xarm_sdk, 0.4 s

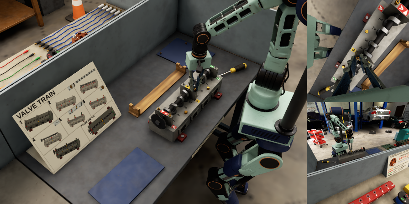R 336 66 172, -1 0 -100, 85 52 0, 16. Base. Camera 159 1109 1140, 24 -65 -72, -94 -34 0
arm.set_servo_cartesian([336.1, 65.7, 171.5, -179.7, -0.3, 121.6])
arm.set_gripper_position(101)
base.move(0.0, 0.0, 0.0)

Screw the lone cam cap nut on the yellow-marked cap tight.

arm.set_servo_cartesian([336.1, 65.8, 171.6, -180.3, -0.2, 173.3])
base.move(0.0, 0.2, 0.0)
